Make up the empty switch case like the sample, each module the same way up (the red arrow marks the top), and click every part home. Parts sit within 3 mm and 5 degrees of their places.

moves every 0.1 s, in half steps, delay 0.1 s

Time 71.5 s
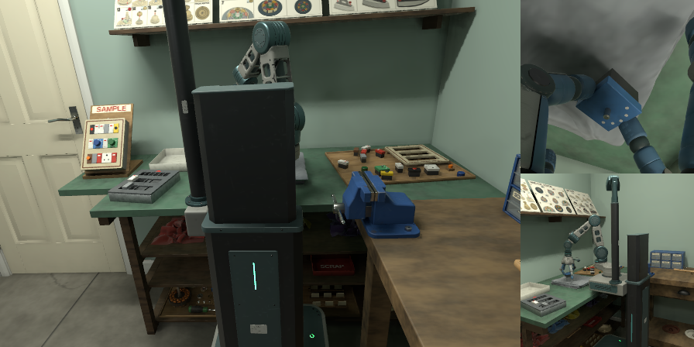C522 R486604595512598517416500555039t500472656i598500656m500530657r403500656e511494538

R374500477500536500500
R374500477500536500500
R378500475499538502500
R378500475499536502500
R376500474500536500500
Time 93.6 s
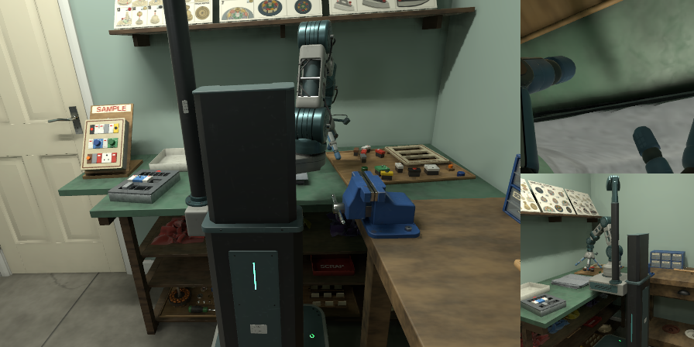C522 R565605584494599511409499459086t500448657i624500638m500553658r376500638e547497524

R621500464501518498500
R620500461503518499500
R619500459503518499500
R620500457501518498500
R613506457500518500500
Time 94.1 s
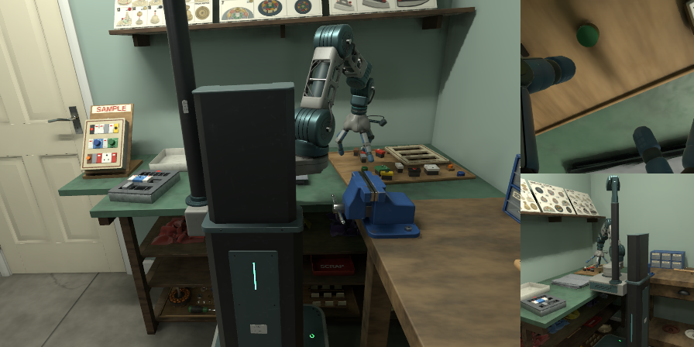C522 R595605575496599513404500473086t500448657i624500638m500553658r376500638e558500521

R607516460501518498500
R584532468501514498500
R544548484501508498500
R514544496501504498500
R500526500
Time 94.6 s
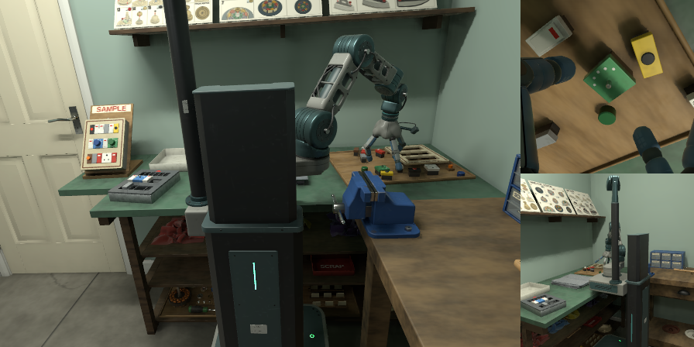C522 R619612566497599514401499486086t500448657i624500638m500553658r376500638e573508520

hold
hold
R499500502
hold
hold
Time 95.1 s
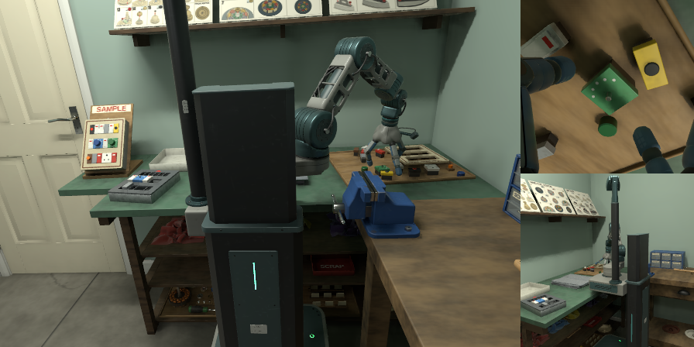C522 R619615566498599514401500486086t500448657i624500638m500553658r376500638e573509521

R499518502t500512500m500488500
R499534502
R499530502t500512500m500488500
R500516500t500512500m500487500
R498508499t500512500m500487500
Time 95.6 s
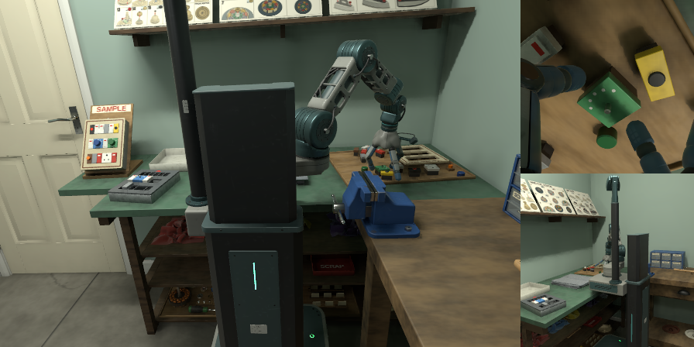C522 R619620566498599514401500486060t500461658i624500638m500540658r376500638e575511523

Rt500501499m500498499
Rt500508497i499500501m500487496r501500501
Rt500518492i496500503m500474488r504500504
Rt500527488i493500506m500462479r507500506
Rt500526487i493500506m500462477r507500506
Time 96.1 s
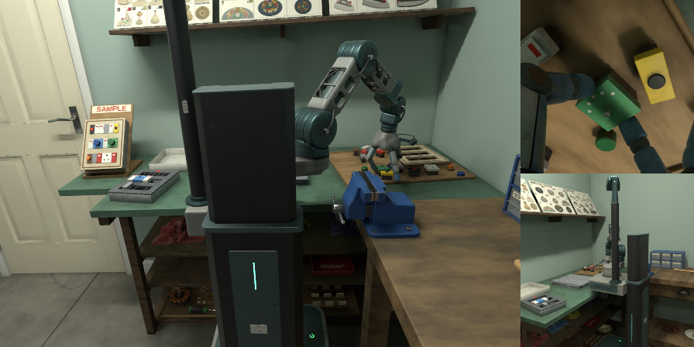C522 R619621566498599514401500486039t500472656i620500641m500530656r379500641e576512523

R500496500i493500505m500461477r507500505
R500488500i493500505r507500505
R500476500i493500505r507500505
R500460500i493500505r507500505
R496444502i493500505r507500505
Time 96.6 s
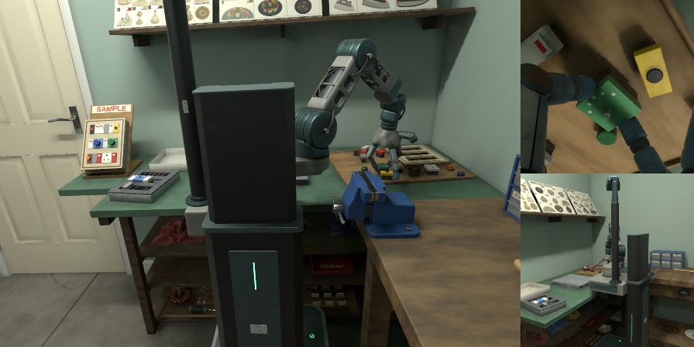C522 R619618566498599514401500486038t500472656i611500649m500529656r389500649e575510522

R474432513497496501500i493500504r506500504e467474485
R448428525497492501500
R418452540500486500500i498500501r501500500
R395482552500482500500i497500501
R387498554499482502500
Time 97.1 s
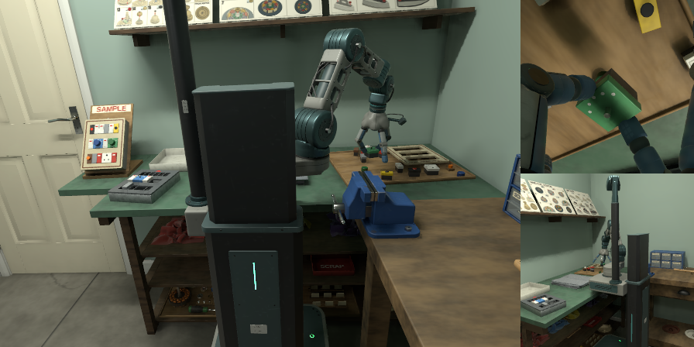C522 R605603573498599514402501479038t500472656i603500653m500529656r396500653e564503519

R385500553499482502500i497500502r503500502
R385500551499482502500i496500502r505500503
R384500548500482500500
R382500542502482501500i499500500r501500500
R381500537501482503500i499500500
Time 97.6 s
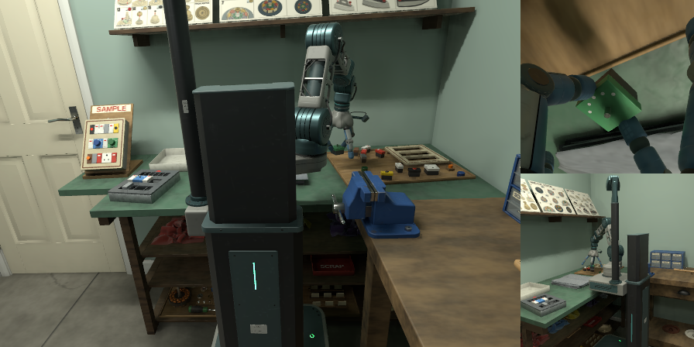C522 R571603587495599513408501461038t500472656i598500656m500529656r400500655e548497525

R379500533499482502500r501500500
R378500530500482500500r503500501
R377498523500482500500
R376500518499482502500
R375500515499482502500
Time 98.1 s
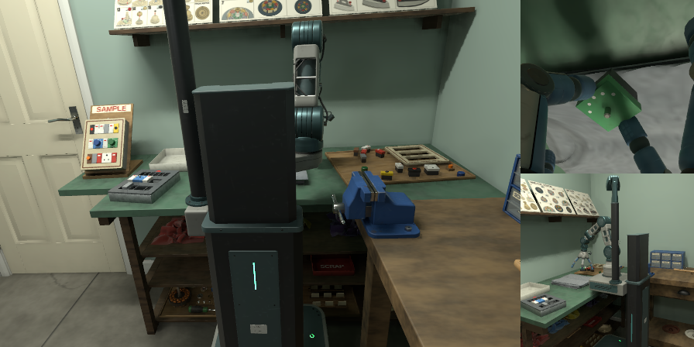C522 R540603594493599512415501448038t500472656i597500656m500529656r402500655e538495529

R376500511500482500500
R374498505500482500500
R373500502499482502500
R375500499501482503500
R376500494501482503500
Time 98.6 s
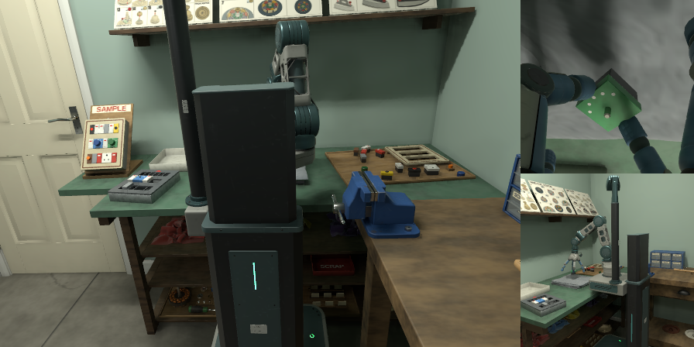C522 R506603596491599510425500434038t500472656i597500656m500529656r402500656e526494533

R374498489500482500500
R375500487500482500500e456508523
R376500483499482502500
R379498478499482502500
R377498477502482501500
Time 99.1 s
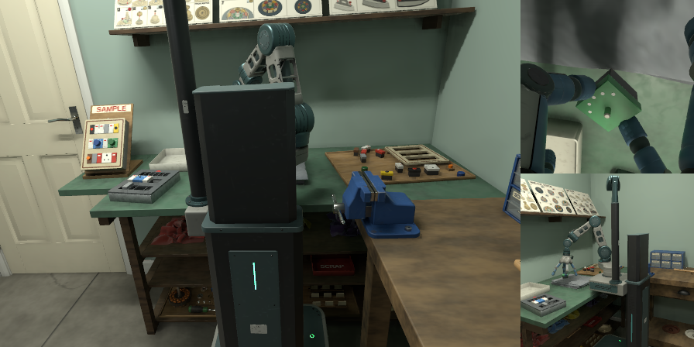C522 R469603591490599508438500421038t500472656i597500656m500529656r402500656e511495540

R377500472502482501500
R380500467499482502500
R380500464499482502500
R380500460500482500500
R383500455500482500500
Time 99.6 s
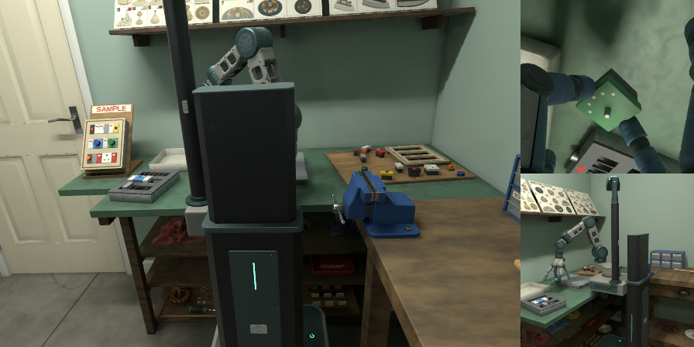C522 R435603582489599506452500412038t500472656i597500656m500529656r402500656e492497545

R385500451501482503500
R387500448501482503500
R390498443500482500500
R391500441500482500500
R394500443499482502500
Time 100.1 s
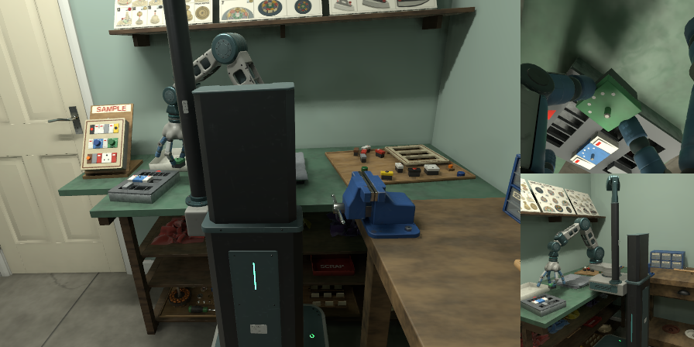C522 R405603567488599504468500405038t500472656i597500656m500529656r402500656e471501544

R404502446501484503500
R431516460501488503500
R459530476499492502500
R483526493
R497514498
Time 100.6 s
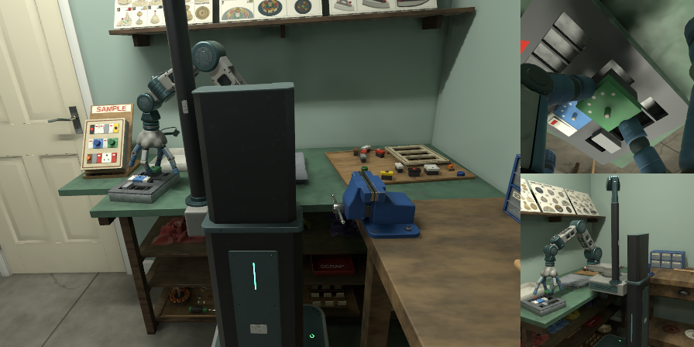C522 R388607558487599503477499403038t500472656i597500656m500529656r402500656e458505543

R502504501502500501500
R502500501
hold
hold
R502508501
R500516500498500499500
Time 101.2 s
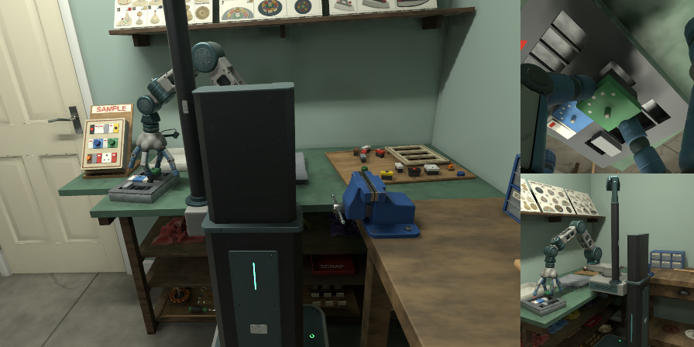C522 R388608558486599503477500403038t500472656i597500656m500529656r402500656e457506543

R500516500
R500514500
R501514498
R500516500
R500522500
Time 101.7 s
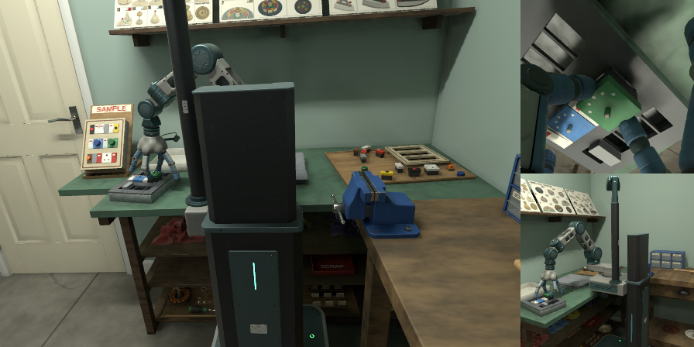C522 R388612558487599502477499403038t500472656i597500656m500529656r402500656e455507543

R500524500
R500514500
hold
R502502501
hold
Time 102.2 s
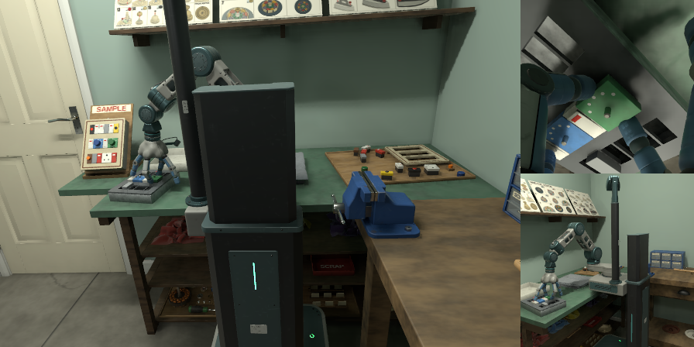C522 R388616558487599502477499403039t500472656i597500656m500530656r402500656e454509544

Rt500518492m500469484
Rt500506498m500489496
Rt500499500m500501500
Rt500497500m500503500
Rt500497500m500504500
hold
Rt500498500
Rt500498500
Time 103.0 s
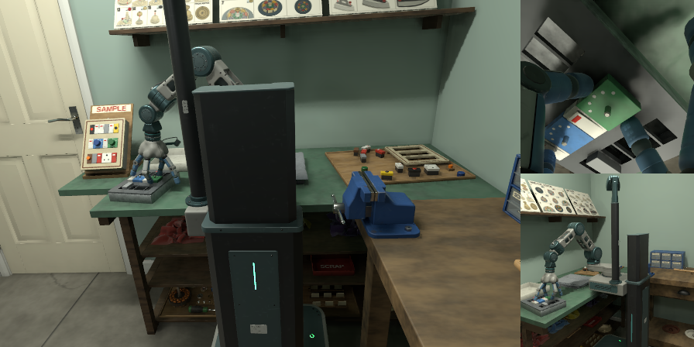C522 R388616558487599502477499403045t500469656i597500656m500533656r402500656e454509544

R500496500
R501474503t500498500m500502500
R503452511t500498501i508500496r492500496
R509462533t500498501i515500492m500501501r485500492
R514488552t500498501i515500491m500501501r485500491e516504521
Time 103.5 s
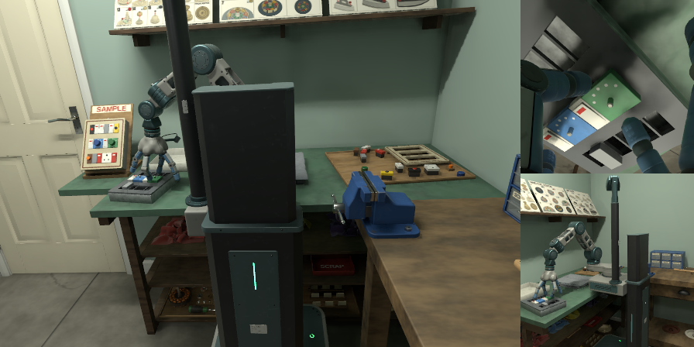C522 R389611559487599503477499403049t500467656i599500655m500535656r401500655e456507544

R511508541t500498501i514500490m500501501r486500490e508512518
R504514514i513500490r488500490
R499518497m500501500r490500492
R500520500r494500496
R501520503i503500497r497500498
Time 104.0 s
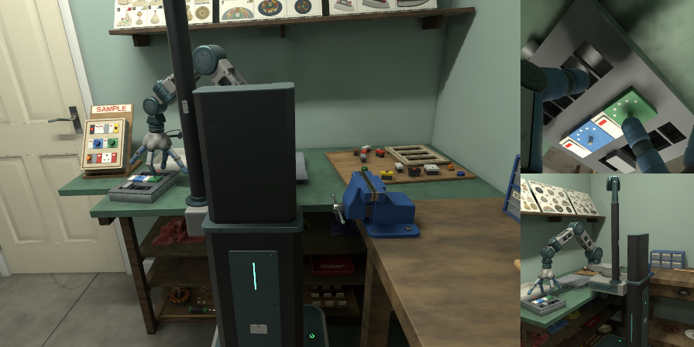C522 R390611566486599502478499403051t500464657i621500641m500533656r378500640e457509547

Ri502500498m500504503
Rm500505503
Rm500505504
R501512503t500493500m500514504
R501496503t500484500m500526503r500500499
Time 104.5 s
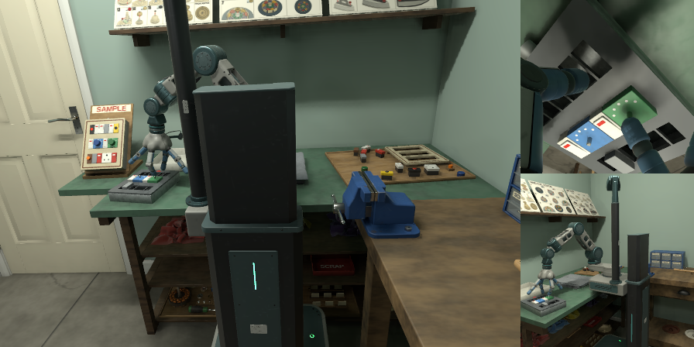C522 R390612566486599501478498402051t500464657i623500639m500533655r377500639e457509547

R507480504504502498500i501500499m500529503
R537470512504508498500m500516500
R574470525501514498500m500500499
R600482535499518497500m500494499
R611494540499520497500m500494499
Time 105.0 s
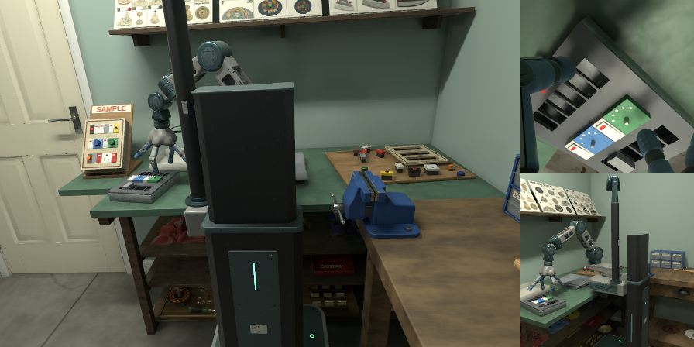C522 R401606570488599503471499404090t500448657i624500638m500557658r376500639e469503547

R616500540499520497500
R617500541498520496500
R617500538498520496500
R619500535499520497500
R622500530500520496500
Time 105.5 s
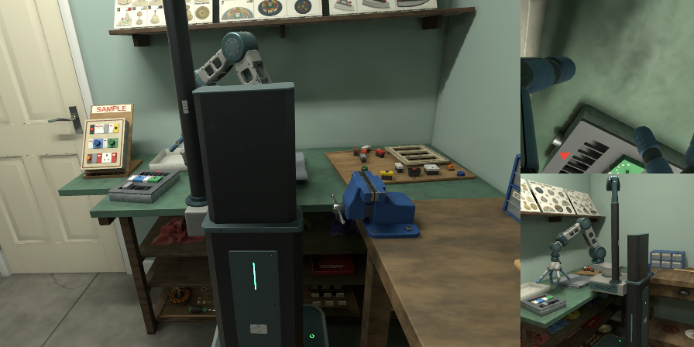C522 R430606580490599504455499411086t500448657i624500638m500552657r376500639e486499547

R621500527499520495500
R620500524498520496500
R621500522498520496500
R623500519498520496500
R621500515498520496500
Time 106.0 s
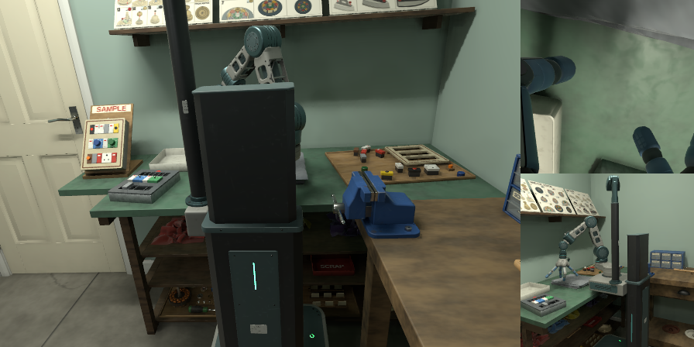C522 R466606588494600504437499422085t500448657i624500638m500552657r376500639e508496542

R622500513498520496500
R625500513499520497500
R624500510499520497500
R622500509498520496500
R621500506497520498500
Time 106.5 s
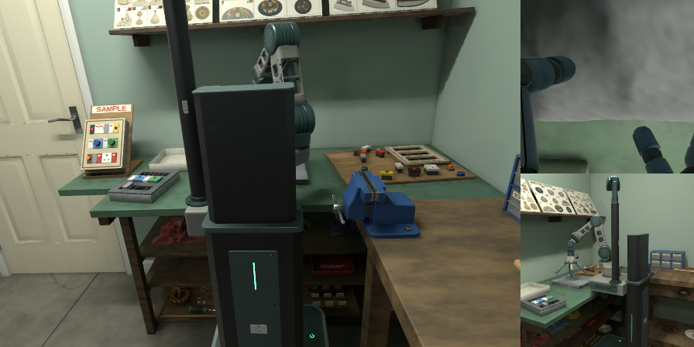C522 R497606591496600504425500434085t500448657i624500638m500552657r376500639e520495537

R623500504497520498500
R625500501498520496500e546508490
R623500500499520497500
R623500496499520497500
R624500494498520496500
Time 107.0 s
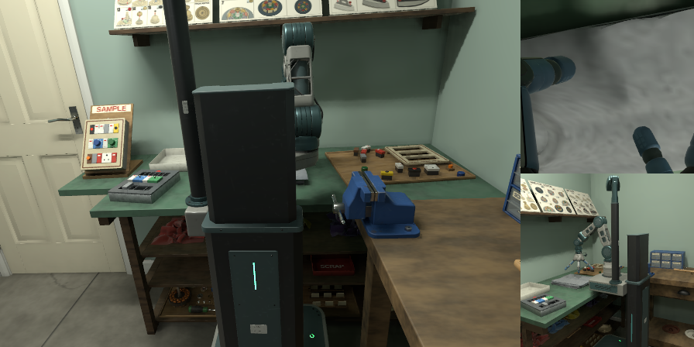C522 R534606592498600502413499451085t500448657i624500638m500552657r376500639e534497534

R623500491497520498500
R622500486498522499500
R622500481499522497500
R622500478498520496500
R621500476497520498500
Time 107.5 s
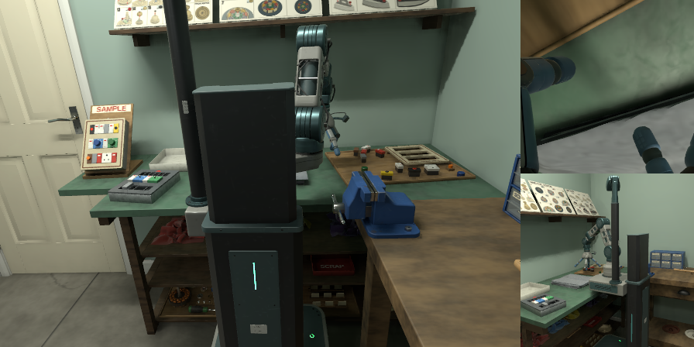C522 R568606588499600499405499468085t500448657i624500638m500552657r376500639e547500534

R619500470498520499500
R618500465499520497500
R617500462498520496500
R616500457497520498500
R613500453497520498500
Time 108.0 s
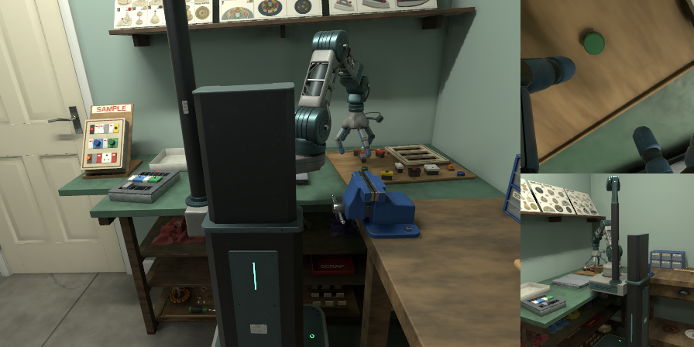C522 R597606580500600497401500485085t500448657i624500638m500552657r376500639e558504534

R612500447498520499500
R610500446498520499500
R610500446497520498500
R610502446497520498500
R605508448498520499500
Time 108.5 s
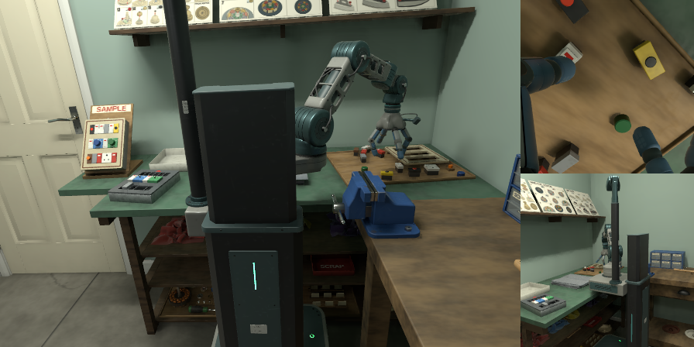C522 R631606565499600494400499506085t500448657i624500638m500552657r376500639e578516531

R595518453498518499500
R561536471499512497500
R525546489499506497500
R505534499
R502516501
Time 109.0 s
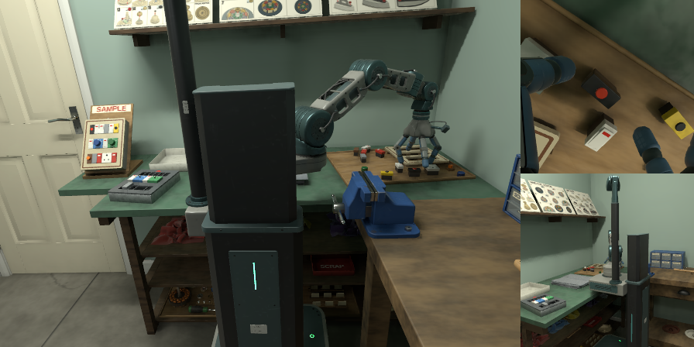C522 R648613556498600493401499517085t500448657i624500638m500552657r376500639e587527530

hold
hold
hold
R499518502t500512500m500488500
R499534502
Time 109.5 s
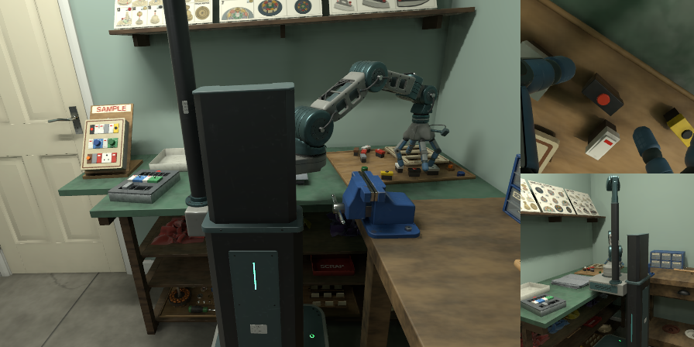C522 R648615556499600493401500517085t500448657i624500638m500552657r376500639e587527531

R497532501t500512500m500488500
R500518500t500512500m500488500
R500506500t500512500m500488500
R500502500t500505500m500489500
Rt500505500m500495500
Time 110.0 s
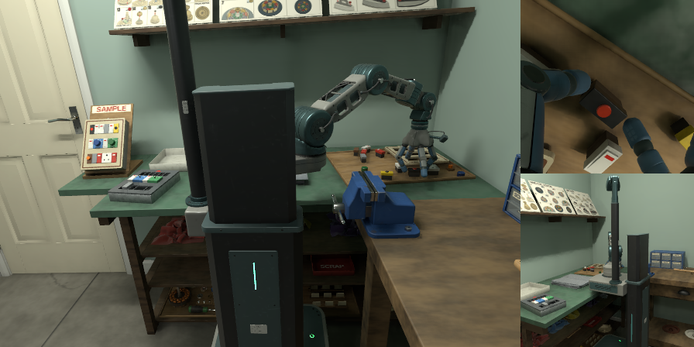C522 R648621557499600493401500517044t500469658i624500638m500533657r376500638e588530531

Rt500505498m500494498
Rt500516493i498500502m500480491r502500502
Rt500523488i495500504m500468482r506500505
R500498500t500520490i493500506m500469483r507500506
R500488500t500520491i493500505m500468483r507500506
